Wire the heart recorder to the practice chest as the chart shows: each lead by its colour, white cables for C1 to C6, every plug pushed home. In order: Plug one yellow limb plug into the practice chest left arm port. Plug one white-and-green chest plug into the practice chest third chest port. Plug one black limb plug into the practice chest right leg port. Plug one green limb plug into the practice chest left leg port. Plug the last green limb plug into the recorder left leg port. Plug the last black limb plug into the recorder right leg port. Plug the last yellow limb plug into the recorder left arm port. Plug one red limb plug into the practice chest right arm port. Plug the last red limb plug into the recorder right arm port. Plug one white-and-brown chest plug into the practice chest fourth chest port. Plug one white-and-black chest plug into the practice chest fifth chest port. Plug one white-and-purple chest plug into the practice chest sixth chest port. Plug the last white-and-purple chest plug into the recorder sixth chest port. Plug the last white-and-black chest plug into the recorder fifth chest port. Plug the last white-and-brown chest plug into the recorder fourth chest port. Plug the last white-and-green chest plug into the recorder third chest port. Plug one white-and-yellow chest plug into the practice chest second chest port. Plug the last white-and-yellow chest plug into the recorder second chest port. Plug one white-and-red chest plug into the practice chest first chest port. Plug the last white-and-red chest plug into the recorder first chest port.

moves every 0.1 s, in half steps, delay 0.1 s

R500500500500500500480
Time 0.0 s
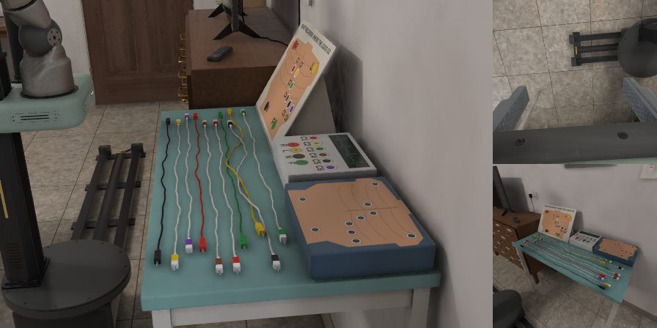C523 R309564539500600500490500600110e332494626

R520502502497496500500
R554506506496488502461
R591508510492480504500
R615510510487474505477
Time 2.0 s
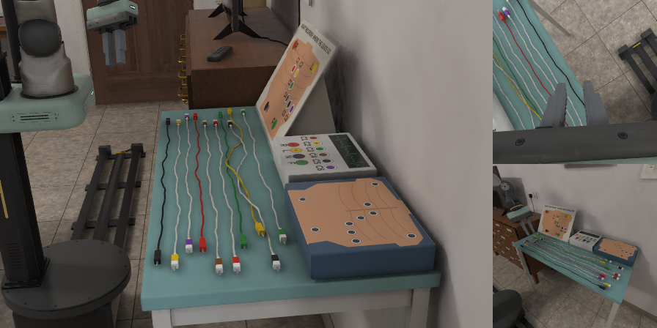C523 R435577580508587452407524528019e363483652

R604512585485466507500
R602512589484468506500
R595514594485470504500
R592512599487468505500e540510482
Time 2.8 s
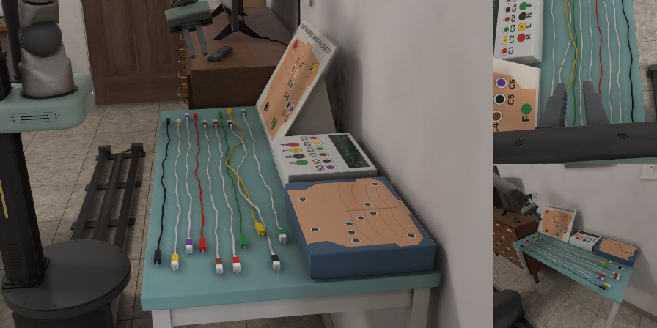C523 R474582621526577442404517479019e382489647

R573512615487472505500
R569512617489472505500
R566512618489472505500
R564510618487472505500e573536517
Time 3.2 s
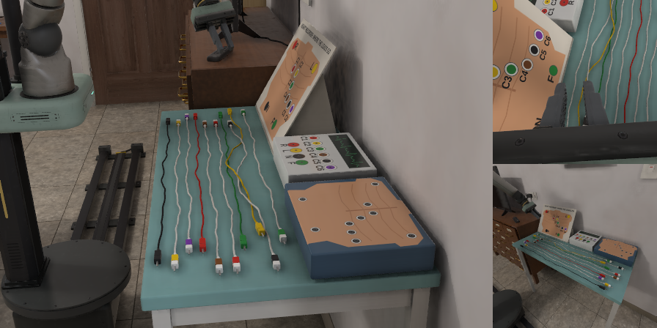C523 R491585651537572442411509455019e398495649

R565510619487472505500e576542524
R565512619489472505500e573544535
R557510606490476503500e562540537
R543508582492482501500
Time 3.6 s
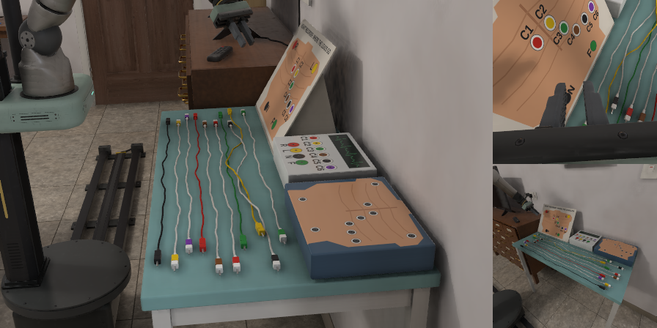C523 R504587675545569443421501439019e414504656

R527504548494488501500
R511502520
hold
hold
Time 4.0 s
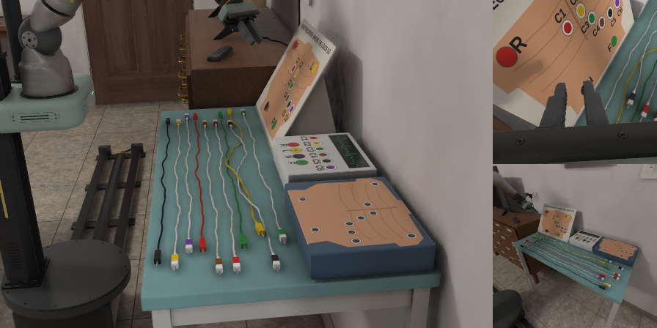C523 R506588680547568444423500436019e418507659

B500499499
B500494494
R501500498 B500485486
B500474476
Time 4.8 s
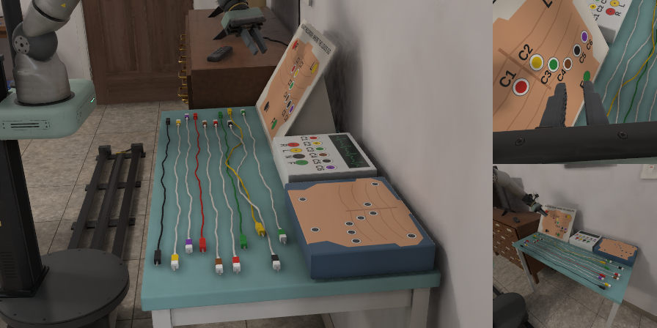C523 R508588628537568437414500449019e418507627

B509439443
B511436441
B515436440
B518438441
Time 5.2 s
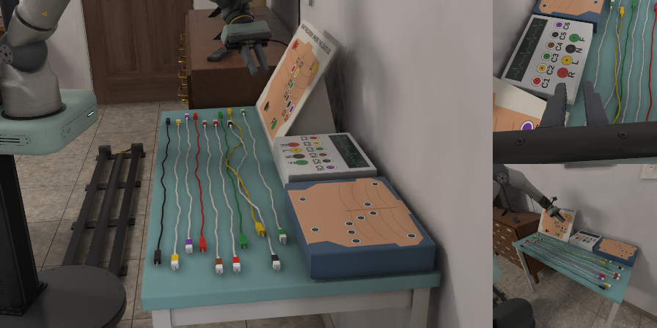C523 R505588569525568431406500466019e416507586

B519442444
B520448448
B520454454
B519462461
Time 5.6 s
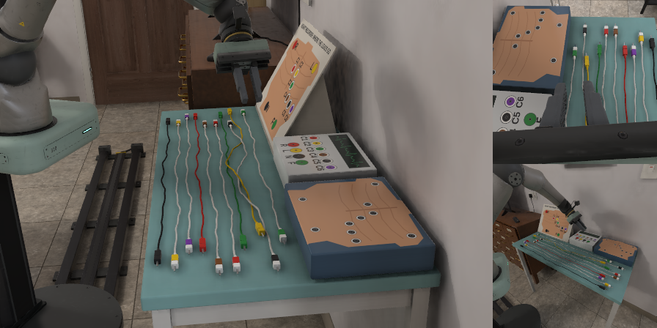C523 R499588526515568429402500479019e412507550

B516470468
B511479477
B507488486
hold
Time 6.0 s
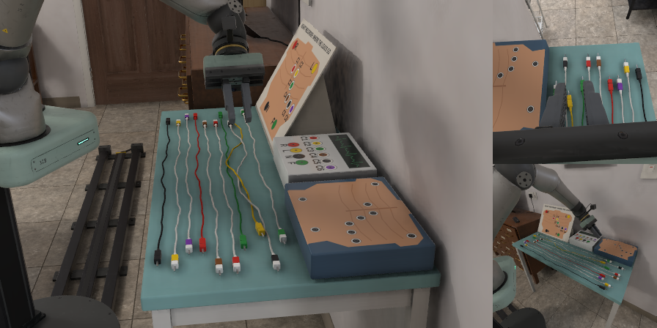C523 R495588504510568428401500486019e409507534

hold
B499501500
R500508500e500506500
R500520497e500520500
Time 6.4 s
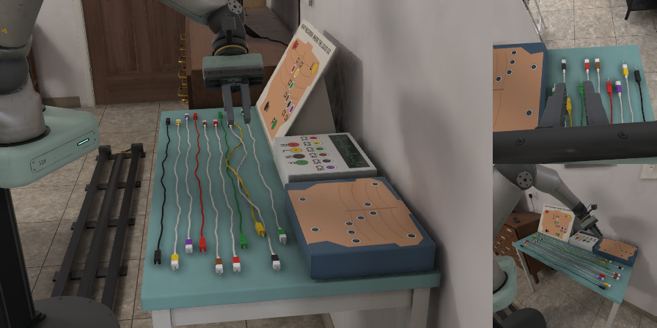C523 R495589504510568427401500487019e409507534

R501532498e498532499
R501530498e498532499
R500518500e497520500
hold
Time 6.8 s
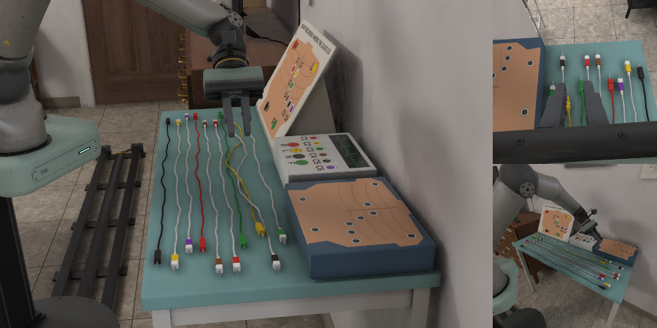C523 R495594503510568427401500487019e409514534

hold
hold
hold
hold
R509522484503500500500
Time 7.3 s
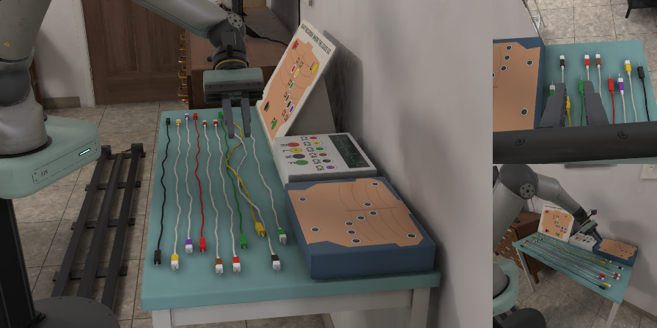C523 R495594503510568427401500487019e409514534

R516548467504500501500
R523568453506500502500
R528578446507502500500
R530584443507502500500e534566458
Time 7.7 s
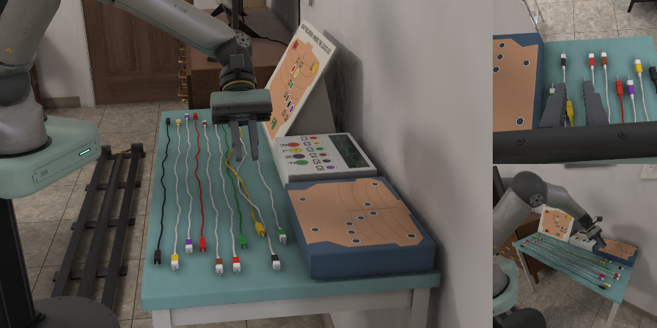C523 R501611492508572431401500488019e416523528

R529584445507500500500e530568460
R527580448e529566466
R526572450504500501500
R522558459504500501500
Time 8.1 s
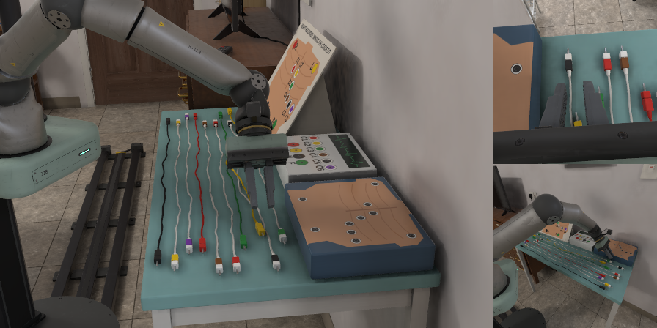C523 R506626482507575434401499488019e422538520

R514542473503500500500
R508522486
hold
hold
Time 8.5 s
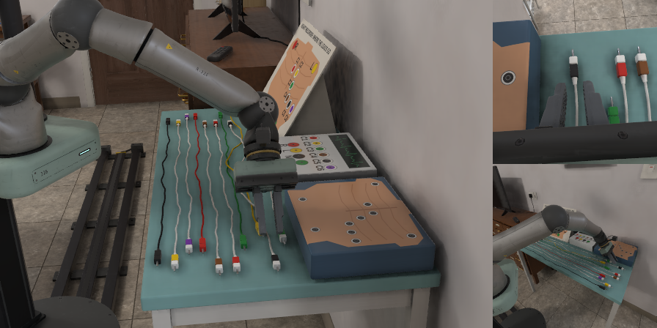C523 R508632478507575435401500488019e425543519

hold
R503506475
R505514452501500498500
R503524453
R505528469
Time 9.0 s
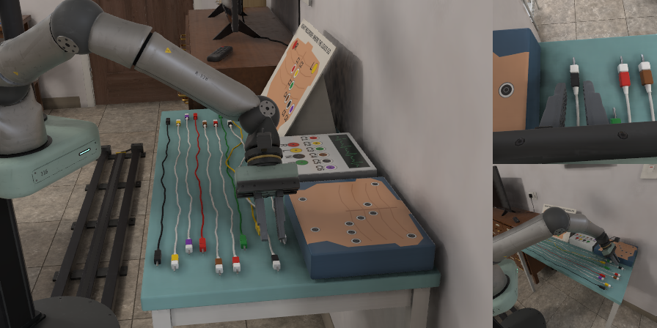C523 R509634471508576435401500489019e425547516

R503526482
R500522493
R500512500
hold
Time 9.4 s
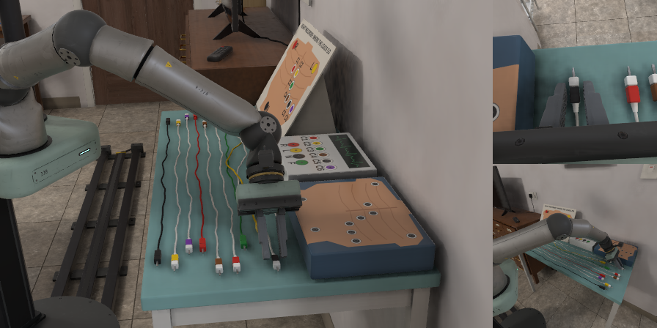C523 R509639468508576435401500488019e426551516

R500500500
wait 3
R500500500500500500481
hold
hold
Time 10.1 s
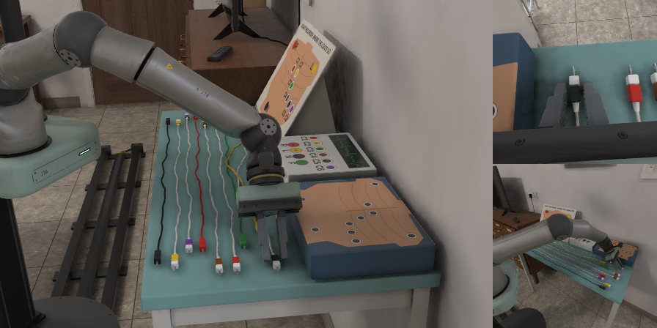C523 R509639468508576435401500488011e426551516

hold
R500488500e495498497
R498468499e490486498
R488448499e481466499
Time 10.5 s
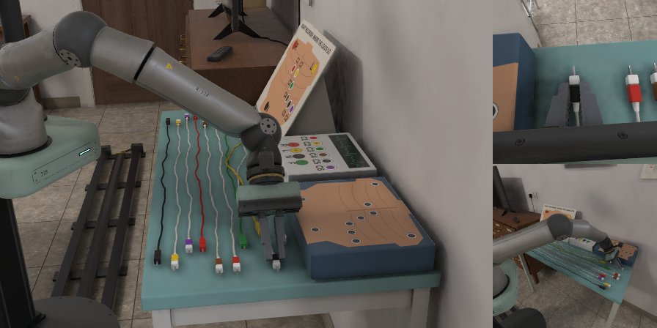C523 R509637468508576435401500488011e425549515

R472434495500502500500e468450497
R454446489
R443476484500502500500
R455512483
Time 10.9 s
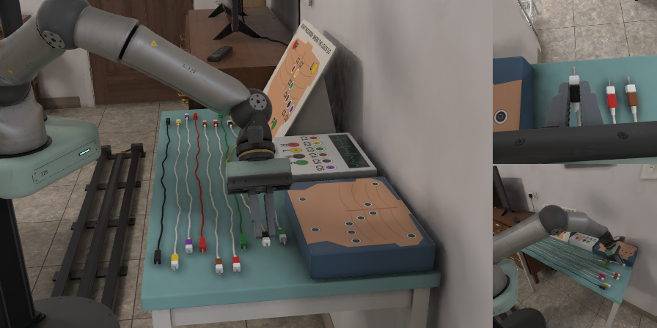C523 R500626466508575435401501489011e416538514

R485544487
R507556490
R516548492
R513536495
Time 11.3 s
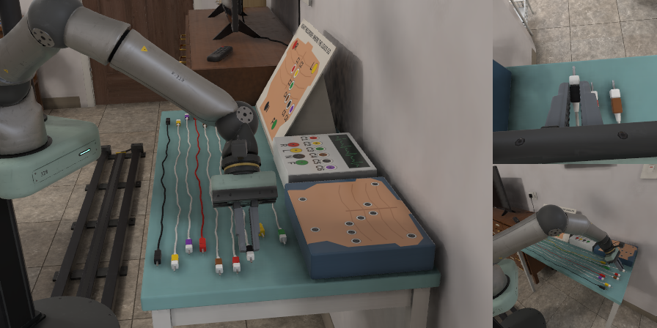C523 R499635464507576435401500490011e419544512

R507524497500500500500e507522493
R501512496
R500504497
hold
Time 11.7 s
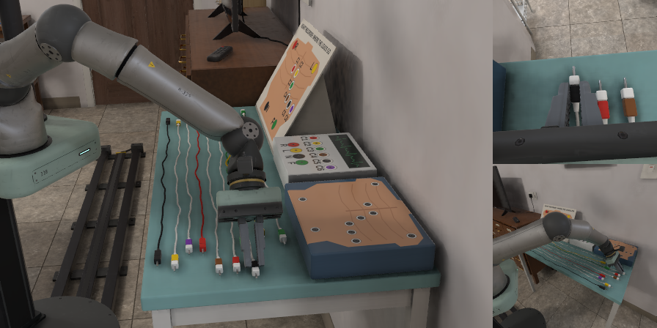C523 R500639463507576435401500490011e420547511

hold
hold
R504500501
R510498500
R510500500
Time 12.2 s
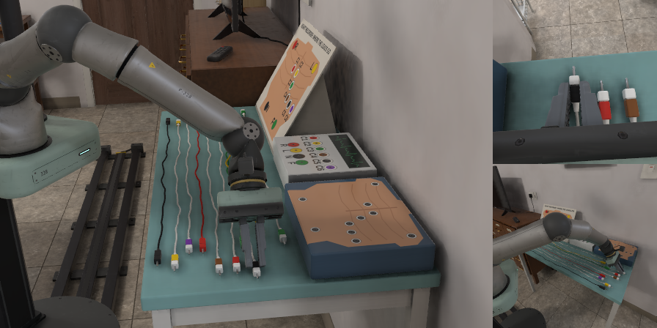C523 R501639463507576435401500490011e421548512

R507500500500500500510
R504502501500500500508
hold
R500500500
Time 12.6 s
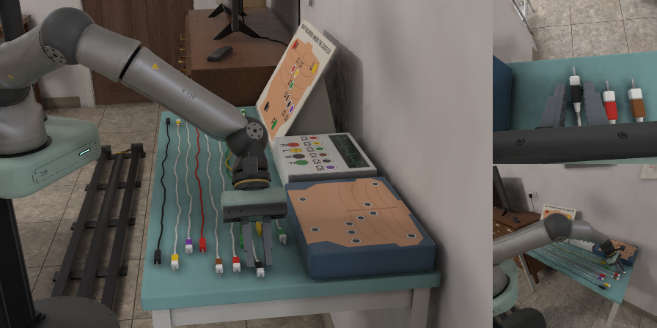C523 R502639463507576435401500490019e421548512

R500496500
R500484503
R499470509
R497458532502498501500
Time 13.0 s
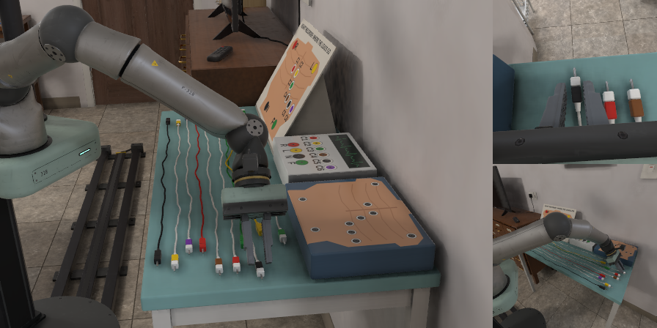C523 R502636464507576435401500490019e421546513

R498456555504496501500
R500470580507494500500e488460516
R499486595509492501500e493468517
R498498597508492503500e499474519
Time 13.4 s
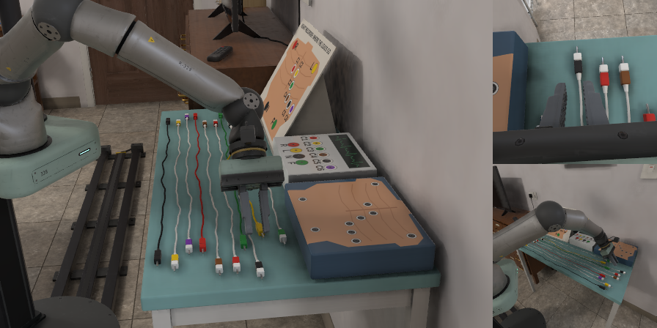C523 R502629483510579440401500484019e418537517

R498504597508492503500e503480520
R499510592508494503500e506484519
R499510585506494502500e509490519
R497510567504496501500
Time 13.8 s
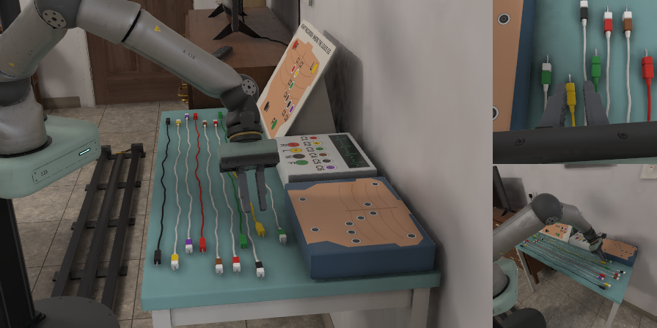C523 R501630501512582443402500480019e419533521

R498508548504498501500
R500504524
hold
hold
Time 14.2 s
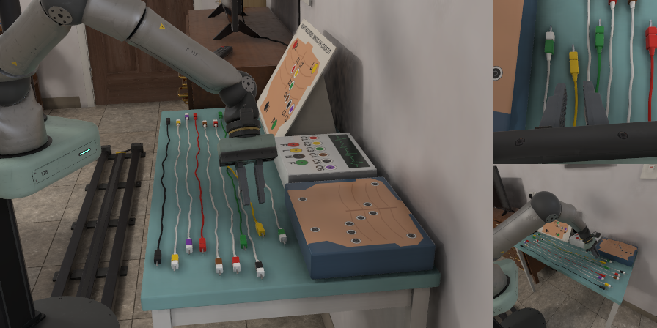C523 R501631507512583445402500479019e421533523

hold
R505506482
R508512464
R511516456500502500500
R510518461
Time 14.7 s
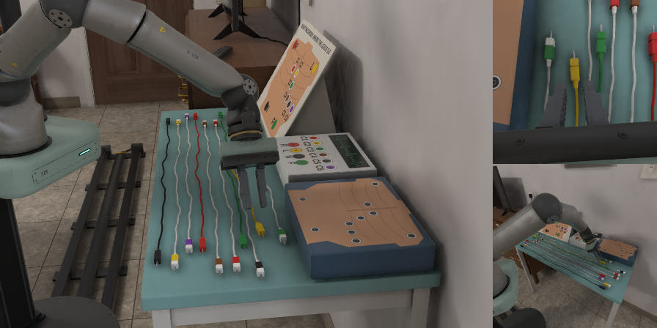C523 R502633502511583445402500479019e421536521

R507522473
R502524484
R502520494
R501514498
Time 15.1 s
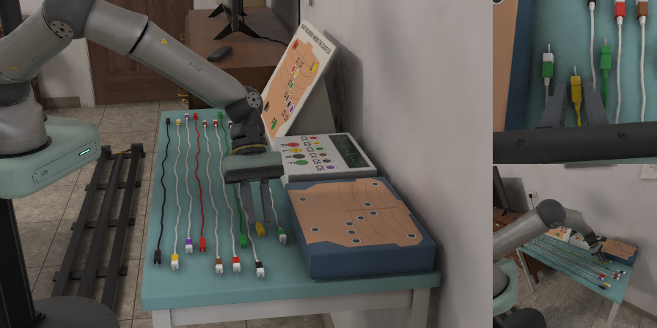C523 R503638497511583445402500480019e423539519

R500508500
R500504500
hold
hold
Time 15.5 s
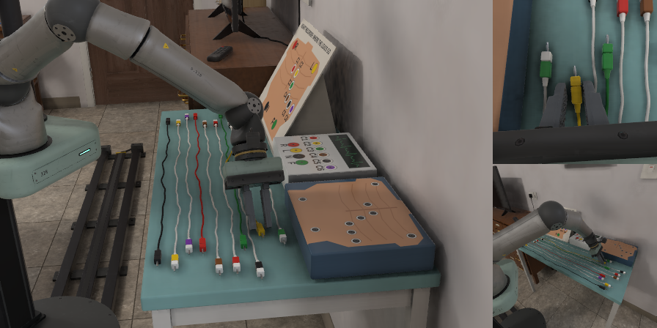C523 R504640497511583445402500480019e423540519

R500500500500500500481
hold
hold
hold
R500492500
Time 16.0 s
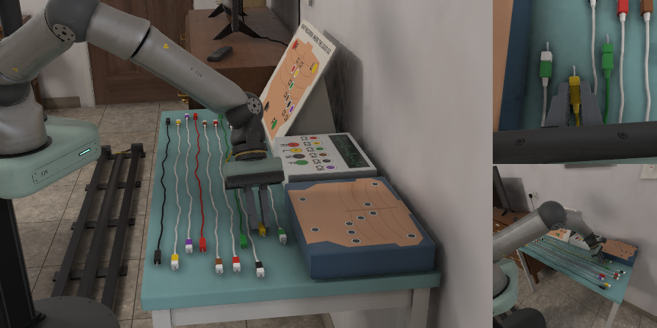C523 R504639497511583445402500480011e423540519

R500476500501502498500e491492496
R508454499509510491500
R521434495518524478500
R534424490523538467500
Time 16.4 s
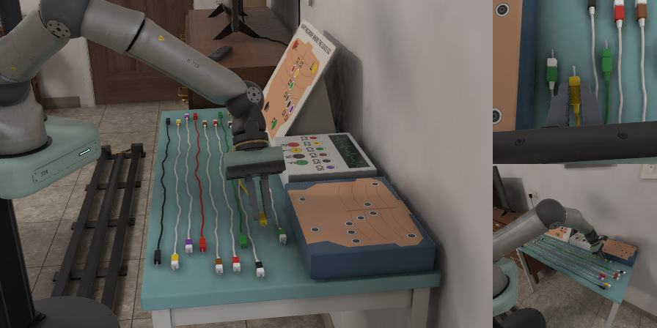C523 R506630496513585450401509489011e419536518

R545428485528544461500
R556438483532544459500e485506482
R564452479532546459500e498522482
R569468475532546459500e510530485
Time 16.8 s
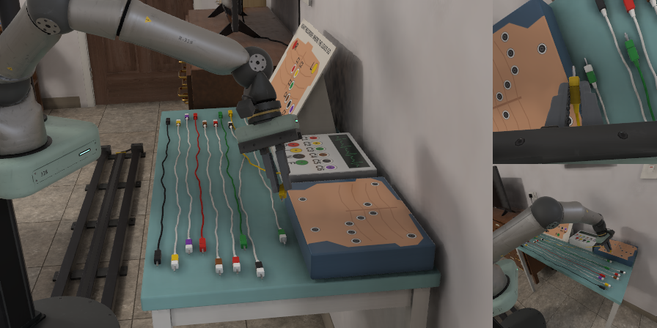C523 R518616493525590463411536528011e417537515

R571478472530546457500e515532489
R571480469529546459500e516536492
R570484471529544459500
R568486470530546457500
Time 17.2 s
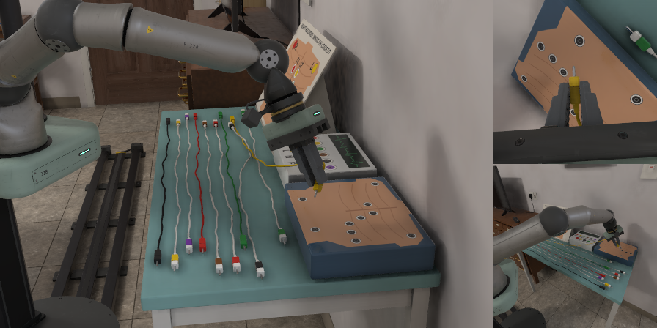C523 R533612486541587473441548565011e421545514

R563486469530546457500
R562486468529546459500
R562486468527546458500
R561488469528546456500
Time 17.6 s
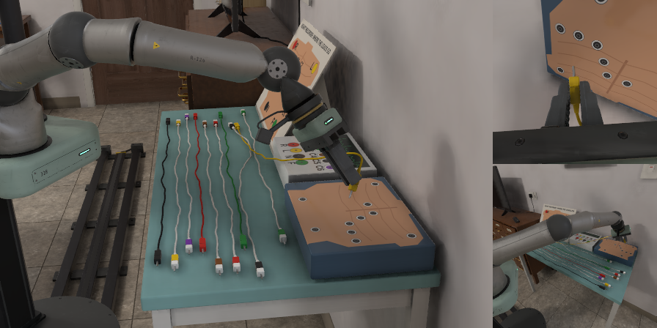C523 R547608479558577474485541590011e426552515

R561488469530546457500
R562492468530546457500
R562500468529546459500
R555520470525542464500
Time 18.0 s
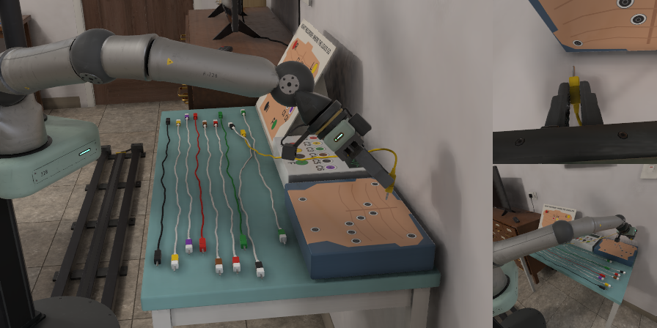C523 R562607471571562467532513594011e434562520

R542548478519532469500
R526558487512522479500
R513548492505512489500
R506532499502504497500
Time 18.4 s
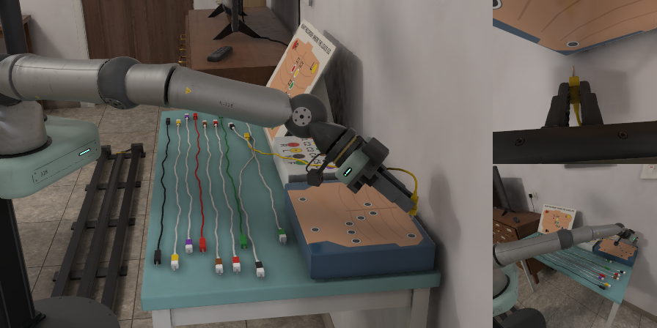C523 R567618469574556461546500589011e441576526

hold
R499504502500500500500
hold
hold
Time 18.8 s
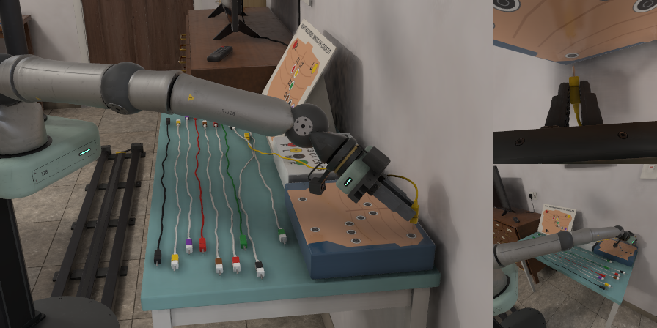C523 R567619469574556461547500588011e441576526

hold
R499502502
R496506502
R496508499
R498508499
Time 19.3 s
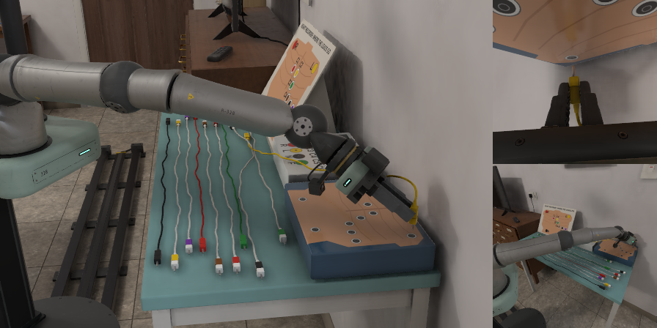C523 R567620469574556461547500588011e440575525

R500510500
R500510500
R500512500
R500512500
